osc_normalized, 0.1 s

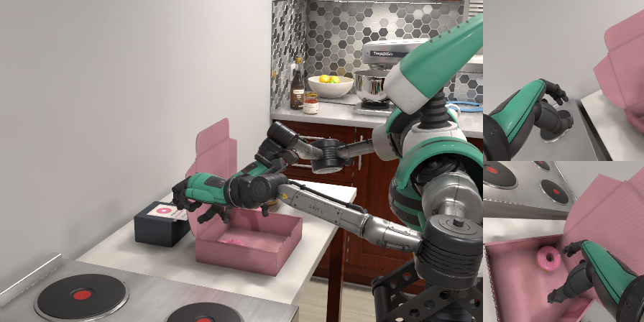R 492 27 99, 0 1 -100, 88 47 0, 92, tips 15 -7 124, 24 100 125, 6 100 125, -10 41 66, -22 39 59. L 561 288 212, 47 -34 -81, -82 17 -55, 34, tips 15 -22 125, 24 -71 126, 6 -71 125, -10 -40 66, -22 -39 60. Base. Camera 272 1388 681, 16 -94 -30, -99 -17 0

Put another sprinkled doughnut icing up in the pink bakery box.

[-0.053, -0.132, 0.004, -0.003, 0.005, -0.067, -0.92, 0.000, 0.000, 0.000, 0.000, 0.000, 0.000, 0.000, 0.000, 0.000, 0.000, 0.000, 0.000, 0.005, -0.001, 0.006, 0.000, 0.000, 0.000, 0.000, 0.000, 0.000, 0.29, 0.000, 0.000, 0.000, 0.000, 0.000, 0.000, 0.000, 0.000, 0.000, 0.000, 0.000, 0.000, 0.000, 0.000, 0.000, 0.000, 0.000, 0.000]
